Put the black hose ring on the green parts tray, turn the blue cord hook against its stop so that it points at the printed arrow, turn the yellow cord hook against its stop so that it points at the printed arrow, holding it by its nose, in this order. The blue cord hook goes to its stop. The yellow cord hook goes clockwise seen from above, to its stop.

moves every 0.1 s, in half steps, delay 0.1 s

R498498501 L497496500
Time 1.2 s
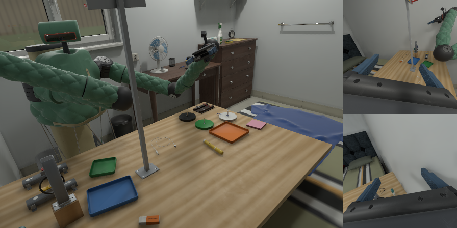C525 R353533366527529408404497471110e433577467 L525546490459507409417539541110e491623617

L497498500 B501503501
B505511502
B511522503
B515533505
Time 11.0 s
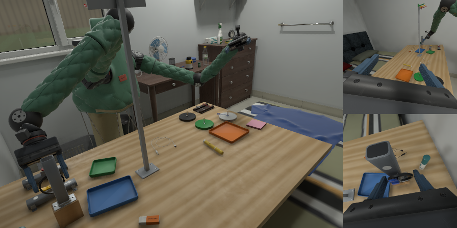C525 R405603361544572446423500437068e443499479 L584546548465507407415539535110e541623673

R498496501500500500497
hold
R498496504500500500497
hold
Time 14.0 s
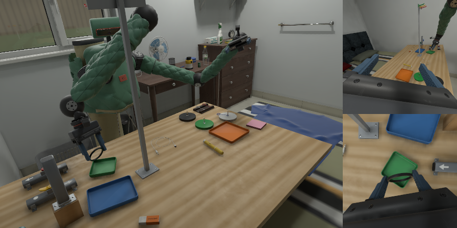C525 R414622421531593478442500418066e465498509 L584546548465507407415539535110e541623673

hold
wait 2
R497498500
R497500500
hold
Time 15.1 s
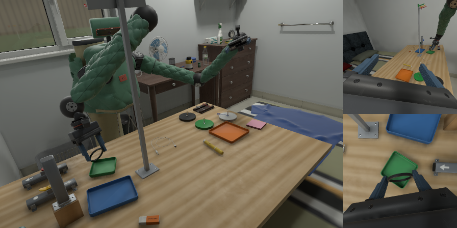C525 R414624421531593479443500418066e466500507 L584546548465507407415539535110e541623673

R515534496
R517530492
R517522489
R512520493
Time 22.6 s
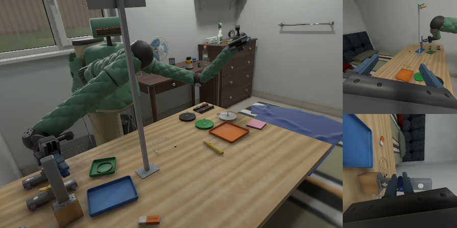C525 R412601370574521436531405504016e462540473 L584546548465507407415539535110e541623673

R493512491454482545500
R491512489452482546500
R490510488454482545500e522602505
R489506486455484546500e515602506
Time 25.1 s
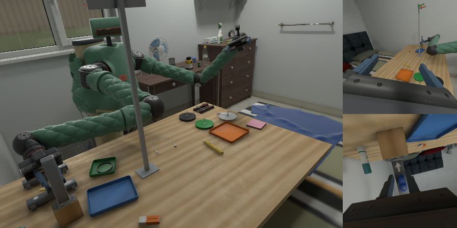C525 R405607365571531436567499574032e466594473 L584546548465507407415539535110e541623673

R464486539522510492500e504482502
R463484537544516488504e507460499
R463486534553522486500e507452499
R464490529556528486500e506456501
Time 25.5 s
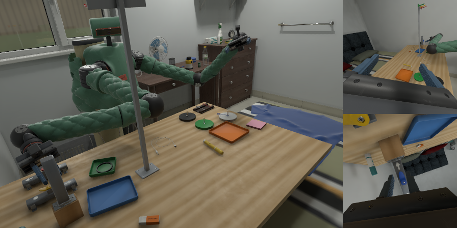C525 R399606372568538437572483567032e466589472 L584546548465507407415539535110e541623673

R466494525556530486500e507458502
R465498523553532486500e502450499
R463500522553536486500e502406503 Le500502490
R465502520551538490500e501374507
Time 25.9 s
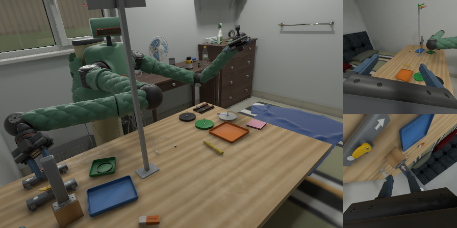C525 R390606378558558443581449530036e465570470 L584546548465507407415539535110e541623673

R465504520549540491500e500400510
R468508518548542492500e502458509
R470512514546544494500e503484507
R472514512543546493500
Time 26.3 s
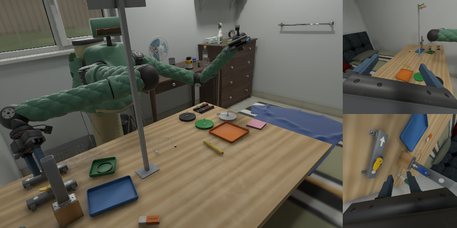C525 R383608381546575452578440483036e464554470 L584546548465507407415539535110e541623673

R472516512540548496500
R474518513539550497500
R480522511537552498500
R482526509536554500500
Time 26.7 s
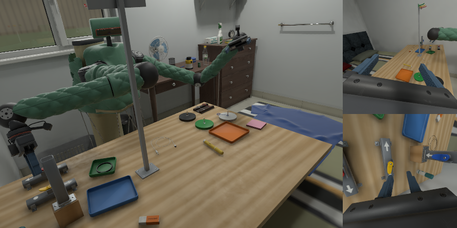C525 R378612383534585461564448443036e463553470 L584546548465507407415539535110e541623673

R485530507532554502500
R489532506528552503500
R497536500517534502500
R503540495507514502500
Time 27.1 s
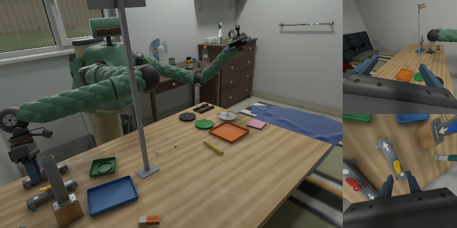C525 R375620384519595473531469410036e465558471 L584546548465507407415539535110e541623673

R503530495503504500500
R502516496
R500506500
hold
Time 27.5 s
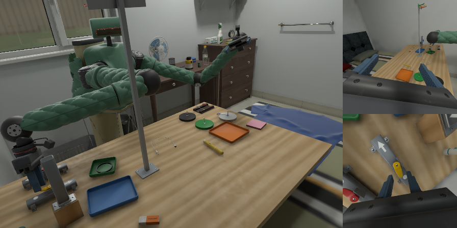C525 R375627383518595475528471408036e465562470 L584546548465507407415539535110e541623673

hold
hold
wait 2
R497496500
hold
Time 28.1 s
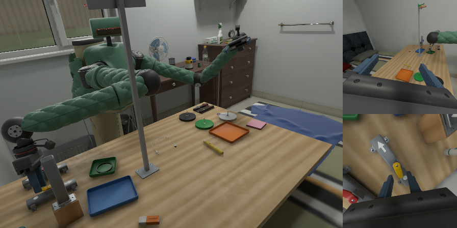C525 R375627383518595475528471409036e465562471 L584546548465507407415539535110e541623673

hold
hold
R500500500500500500497
R502504499
R502506499
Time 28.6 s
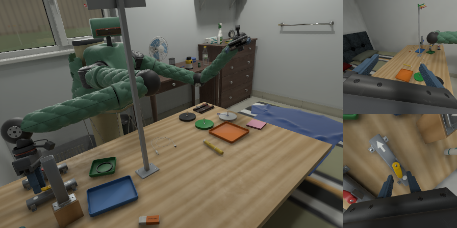C525 R375628382518595475528471409036e465562470 L584546548465507407415539535110e541623673

hold
R501498502500502500496
R500496503
R498496501500500500496
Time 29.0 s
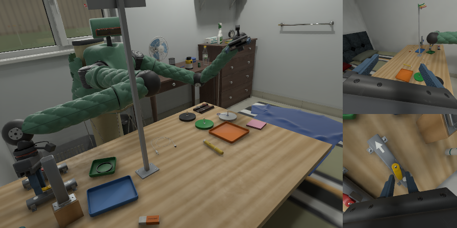C525 R376629382517595475527471408029e465563470 L584546548465507407415539535110e541623673

hold
R498496501498500501496
hold
R500496503499500498496
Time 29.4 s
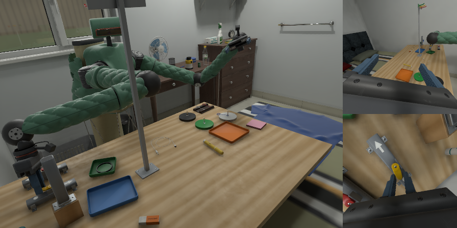C525 R376629382517595475527471408021e465563470 L584546548465507407415539535110e541623673

hold
R498496504500500500496
hold
hold
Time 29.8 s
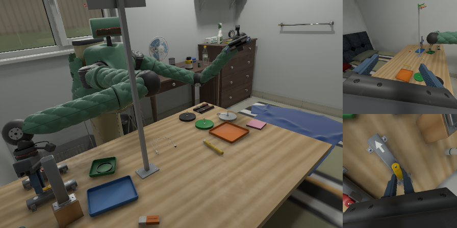C525 R376629382517595474527470408017e465563470 L584546548465507407415539535110e541623673

R500496503502502499500
R499496506503516495500
R498496510505532491500
R497496515509548485500
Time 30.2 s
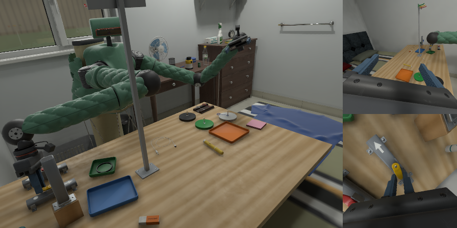C525 R375629382517595474519471406017e465562470 L584546548465507407415539535110e541623673

R499496518512558483500
R502494519512562483500
R505494519512564483500
R508494519511564481500e511472517
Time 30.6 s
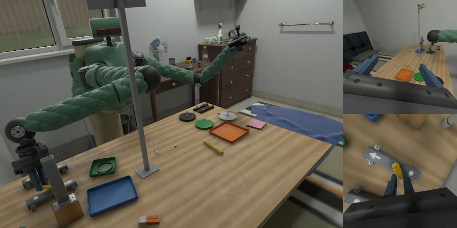C525 R375629386517595474474479406017e465558472 L584546548465507407415539535110e541623673

R509494518511562481496e506470513
R512492516512562480500
R514492514512564480500
R516492513511564481500
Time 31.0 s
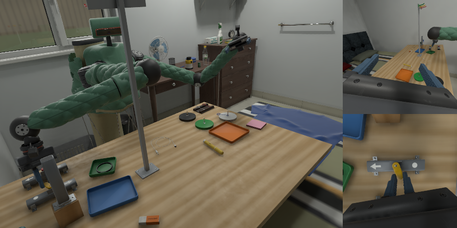C525 R377629390517595475431493428016e466551474 L584546548465507407415539535110e541623673

R517494509511562481500
R519494508509562480500
R521494504509562480500
R521492501511562481500
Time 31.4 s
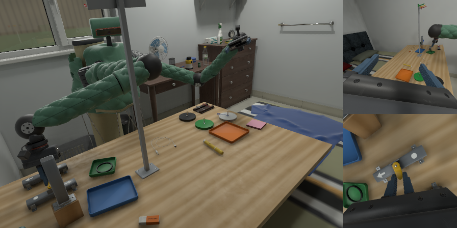C525 R380629392517595475406508468016e467546477 L584546548465507407415539535110e541623673

R522494498509562483500
R522494495508562481500
R522494492508562481500
R521494488508562481500
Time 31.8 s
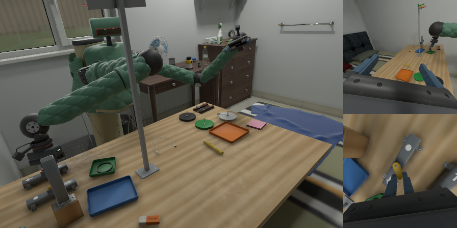C525 R383629392516596476404520516017e468542479 L584546548465507407415539535110e541623673

R520496487508562481500
R517496483506556482500
R515496483505550483500e499486506
R509498483503538488500e500490503
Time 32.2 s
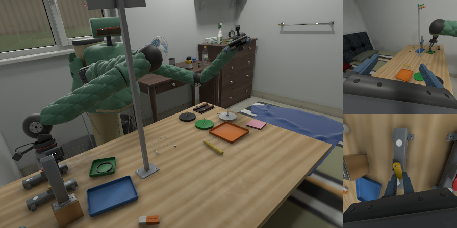C525 R387629391517596476424528559016e468538481 L584546548465507407415539535110e541623673

R506498485502526493500
R501498489499514496500
hold
hold
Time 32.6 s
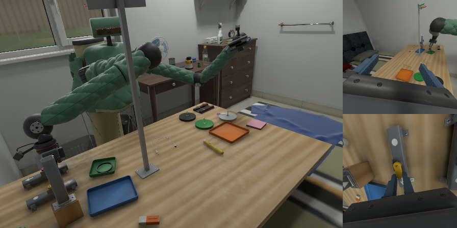C525 R389628390518595476437530572016e467535481 L584546548465507407415539535110e541623673

hold
R498500491497500500516
hold
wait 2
R497496500
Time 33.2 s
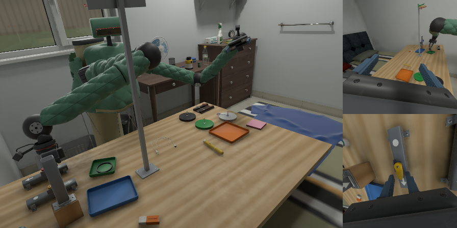C525 R388629389518595475437530572032e467536480 L584546548465507407415539535110e541623673

R498492504498500501500
R499484506
R500470503
R498448504497500502540
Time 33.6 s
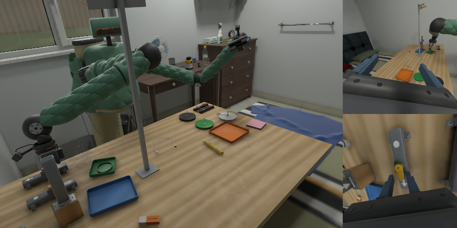C525 R388628389517595475437530571032e467535481 L584546548465507407415539535110e541623673

R497424505492502506540
R494408512486506508540
R493404523485506510540
R491414527486506511519
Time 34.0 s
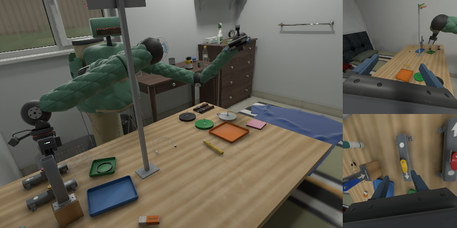C525 R388613390513594469437532571069e471530488 L584546548465507407415539535110e541623673

R493432526488504510500e530494553
R495456519491502507500
R496480508
R497494502
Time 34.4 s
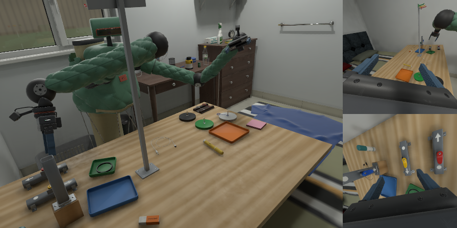C525 R387599395505591460437534570088e475527498 L584546548465507407415539535110e541623673

hold
hold
R498524501505498496497
R499554498509496493500
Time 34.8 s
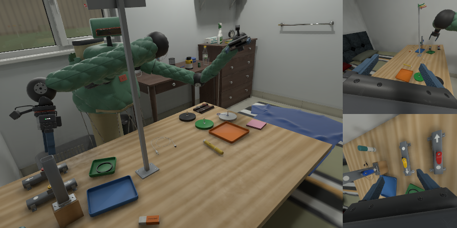C525 R386599395505592460437534570088e475527497 L584546548465507407415539535110e541623673

R498576491512492490500
R499586486515490490497
R502584483514492492500
R506574485511494491497
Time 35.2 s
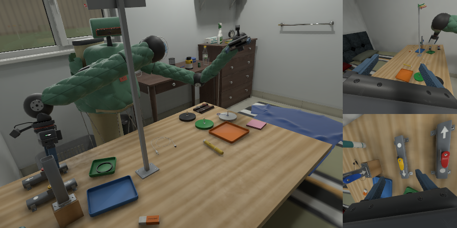C525 R386617392514595471435531569082e470532485 L584546548465507407415539535110e541623673

R505552491506496495500e489524473
R503530495502498499497
R502514499
R500506500499500498497
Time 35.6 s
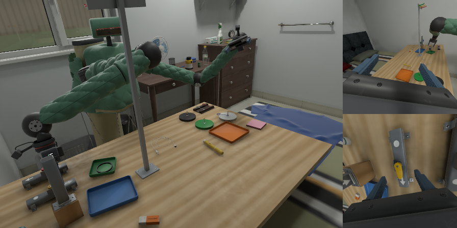C525 R388628390517595475434530569076e467535481 L584546548465507407415539535110e541623673

R500500500
R498496501500500500497
hold
R500496503500500500497
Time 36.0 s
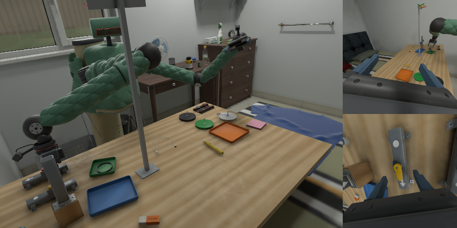C525 R388629389518595475434530569070e467536481 L584546548465507407415539535110e541623673

R500496503
R500496503500500500497
hold
R498496501500500500497
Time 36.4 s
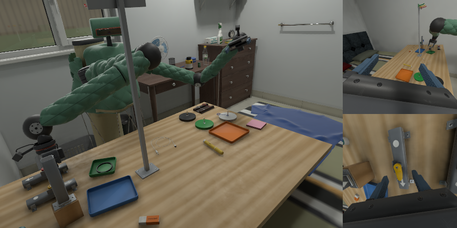C525 R388629390518595475434530569064e467536481 L584546548465507407415539535110e541623673

hold
R498496501500500500497
hold
R498496504498500501497
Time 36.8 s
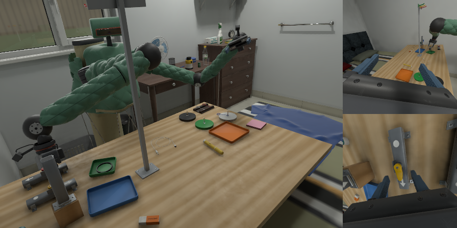C525 R388629389518595475434530569058e467536481 L584546548465507407415539535110e541623673

hold
R500496503500500500497
hold
R498496501499500498497
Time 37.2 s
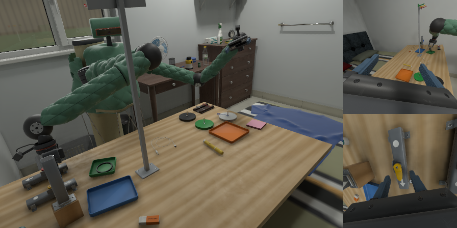C525 R388629390517595475434530569052e468536481 L584546548465507407415539535110e541623673

hold
R500496503500500500497
R500496503
R498496501500500500497
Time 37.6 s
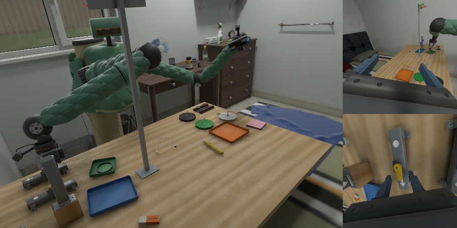C525 R388629389517595475434531569046e467536481 L584546548465507407415539535110e541623673

hold
R500496503500500500497
hold
R500496503500500500497
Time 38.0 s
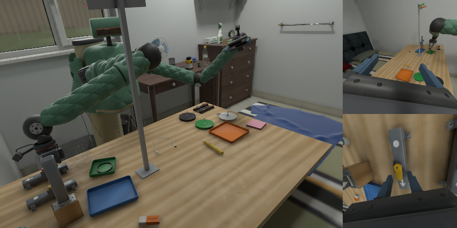C525 R388629389517595475434530569040e467536481 L584546548465507407415539535110e541623673

hold
R497496502500500500497
hold
R498496501500500500497
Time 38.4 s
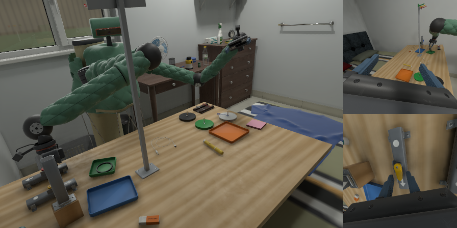C525 R388629389517595475434530569034e467536481 L584546548465507407415539535110e541623673

hold
R500496503499500498497
hold
R500494503500500500497
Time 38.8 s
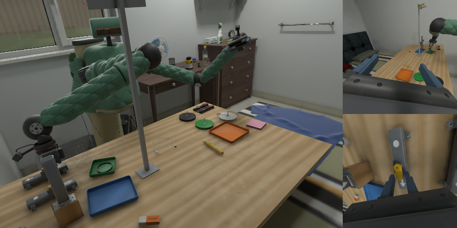C525 R388629389518595475434531569028e467536481 L584546548465507407415539535110e541623673

hold
R498496501500500500497
hold
R497496502500500500497
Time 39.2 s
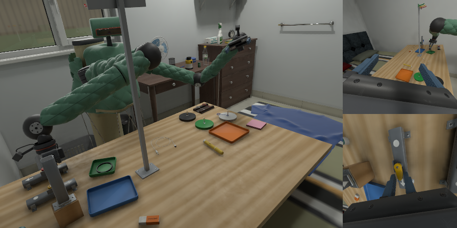C525 R388629389518595475434530569022e467536481 L584546548465507407415539535110e541623673

hold
R500496503498500501497
hold
R500496503500500500497
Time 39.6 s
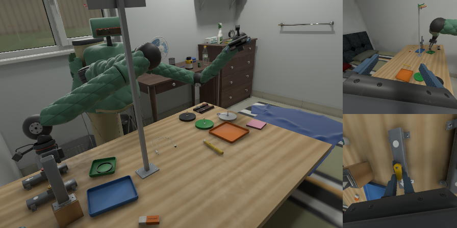C525 R388629389517595475434530569017e467536481 L584546548465507407415539535110e541623673

hold
R501496502
R502496499
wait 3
R502496499499500498517
hold
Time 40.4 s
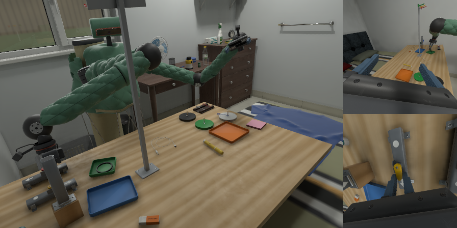C525 R388629389517595475435530569017e467536481 L584546548465507407415539535110e541623673

hold
hold
R497488505
R493472511
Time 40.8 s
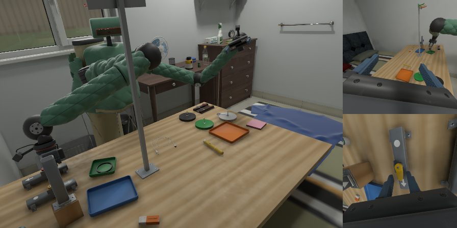C525 R388629389518595475435531569034e467536481 L584546548465507407415539535110e541623673

R491450515497500502540
R491428520492502506540
R490410523488504510532
R496404524486506511500
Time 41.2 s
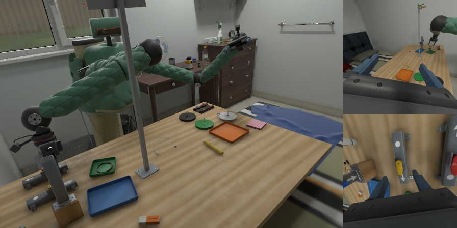C525 R387617392514594471434531569074e471530488 L584546548465507407415539535110e541623673

R499414518486506511500
R499430511488504510500
R498452507492504506500
R498476504
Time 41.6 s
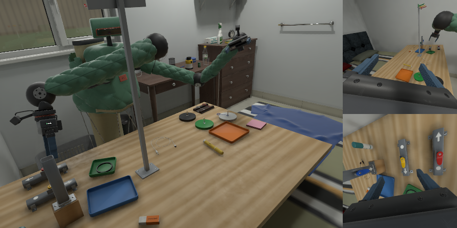C525 R386601395506592462434533568087e475528496 L584546548465507407415539535110e541623673

R498494501498500501500
R497498500
hold
hold
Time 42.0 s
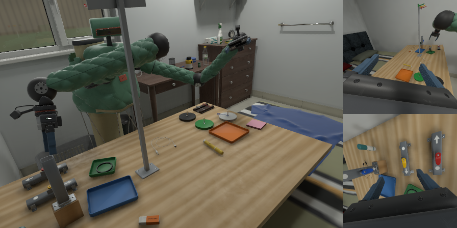C525 R386599395505592460435533568087e476528498 L584546548465507407415539535110e541623673

hold
hold
hold
hold
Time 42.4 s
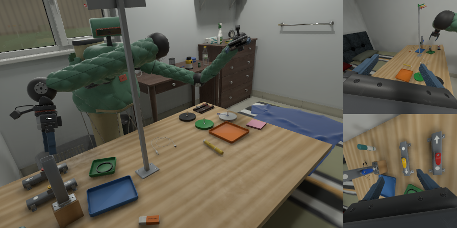C525 R386599395505591460435533568087e476528498 L584546548465507407415539535110e541623673

hold
hold
hold
hold
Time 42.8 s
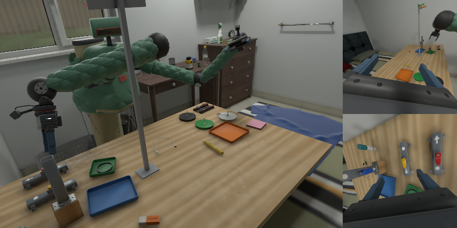C525 R386599395505591460435533568087e476528498 L584546548465507407415539535110e541623673

done
